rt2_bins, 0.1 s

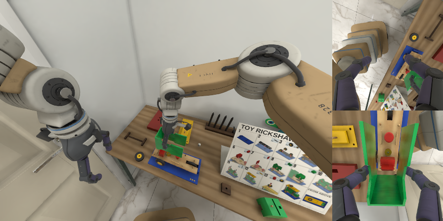R 407 -62 960, 1 0 -100, -87 49 0, 63, tips 0 -41 146, 0 39 146. L 270 152 1096, 0 -1 -100, 100 -8 1, 65, tips 0 42 146, 0 -40 147. Base. Head -7 41. Camera 103 -10 1415, 75 -9 -66, -12 -99 0

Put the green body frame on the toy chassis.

0 128 128 124 128 128 128 158 128 128 128 128 128 128 128 128 128 128 128 128 122 128 128 128 128 128 128 128 128 128 128 128
